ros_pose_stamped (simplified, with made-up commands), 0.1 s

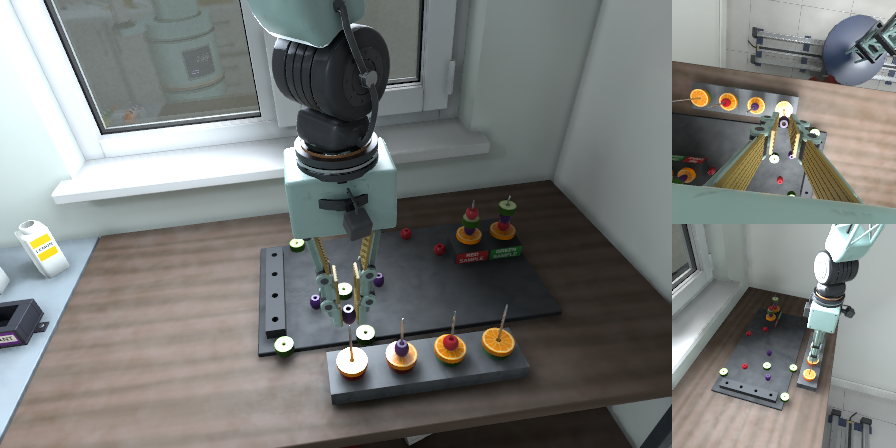R 594 -214 182, 0 0 -100, -53 85 0, 20. Base. Camera 218 -412 659, 69 38 -61, 43 -90 -7
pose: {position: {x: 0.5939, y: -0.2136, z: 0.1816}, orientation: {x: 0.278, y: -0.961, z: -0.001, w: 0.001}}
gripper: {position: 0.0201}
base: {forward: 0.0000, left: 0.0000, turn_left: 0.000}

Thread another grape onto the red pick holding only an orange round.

pose: {position: {x: 0.5934, y: -0.2135, z: 0.1817}, orientation: {x: 0.278, y: -0.961, z: 0.001, w: 0.000}}
gripper: {position: 0.0167}
